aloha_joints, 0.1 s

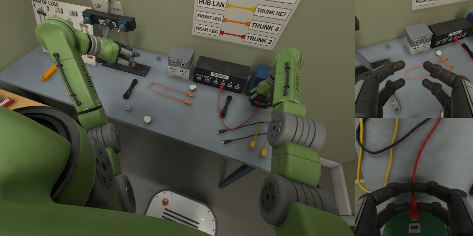R joints -1 44 38 14 41 -120 -48, 676 -185 791, -1 0 -100, 1 100 0, 0, tips 19 -8 131, 18 5 130, -18 14 129, -18 -14 130. L joints 43 -6 80 64 95 -133 99, 544 386 1010, 71 -30 -64, -39 -92 0, 30, tips 18 23 146, 18 -23 146, -18 -24 147, -18 23 147. Torso joints 567. Base. Camera 99 25 1400, 50 19 -84, 35 -94 0
[0.747, -0.104, 1.390, 1.113, 1.659, -2.315, 1.728, 0.24, 0.018, 0.023, 0.146, 0.018, -0.023, 0.146, -0.018, -0.024, 0.147, -0.018, 0.023, 0.147, -0.020, 0.772, 0.667, 0.244, 0.709, -2.088, -0.834, 0.00, 0.019, -0.008, 0.131, 0.018, 0.005, 0.130, -0.018, 0.014, 0.129, -0.018, -0.014, 0.130, 0.567, 0.000, 0.000, 0.000]

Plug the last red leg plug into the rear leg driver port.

[0.748, -0.105, 1.392, 1.112, 1.662, -2.317, 1.729, 0.24, 0.018, 0.023, 0.146, 0.018, -0.024, 0.146, -0.018, -0.024, 0.147, -0.018, 0.023, 0.147, -0.021, 0.856, 0.569, 0.236, 0.682, -2.043, -0.858, 0.00, 0.018, 0.010, 0.117, 0.018, -0.020, 0.109, -0.018, -0.011, 0.112, -0.018, 0.012, 0.112, 0.567, 0.000, 0.000, 0.000]
